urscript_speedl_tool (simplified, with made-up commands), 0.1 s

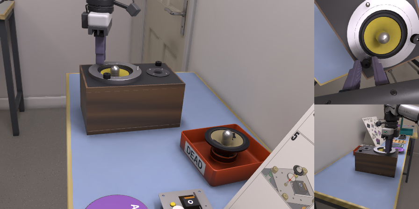R -125 277 818, 1 100 0, 4 0 -100, 23. Base. Camera 433, 4 44 90, 100 -8 0

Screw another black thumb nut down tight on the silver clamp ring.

speedl(in_tool([-0.005, 0.001, 0.000, 0.00, 0.00, -0.20]), a=5)
rq_move(192)
set_base([0.000, 0.000, 0.00])
